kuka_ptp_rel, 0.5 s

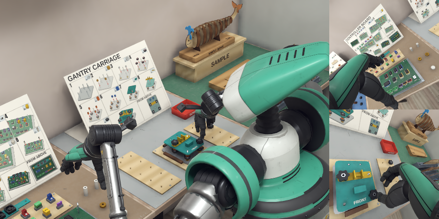R joints 112 55 -111 131 58 -94 117, 440 -197 925, -1 0 -100, 76 -65 0, 25, tips 15 28 124, 23 72 125, 6 64 124, -10 40 61, -21 39 55. L joints -11 73 61 130 85 -99 25, 363 381 1115, 0 0 -100, -100 0 0, 96, tips 15 12 123, 21 -106 124, 4 -106 125, -13 -107 122, -28 -104 102. Torso joints 235. Base. Camera -591 1088 2065, 58 -62 -53, -73 -68 -1

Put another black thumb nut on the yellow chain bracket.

R: PTP_REL {A1 2.32, A2 20.06, A3 -5.39, A4 -2.21, A5 -4.71, A6 30.00, A7 -45.33}
R: GRIP(32.0)
R: SET_thumb({thumb_x 0.0, thumb_y -2.5, thumb_z 0.0})
R: SET_index({index_x 0.0, index_y -2.7, index_z -0.1})
R: SET_middle({middle_x -0.1, middle_y 4.1, middle_z 1.0})
R: SET_ring({ring_x 0.1, ring_y 0.5, ring_z 3.4})
R: SET_little({little_x -0.4, little_y -0.1, little_z 2.3})
L: PTP_REL {A1 -0.21, A2 -0.28, A3 -0.20, A4 -0.06, A5 -0.28, A6 0.20, A7 -0.26}
SET_torso({t1 1.4})
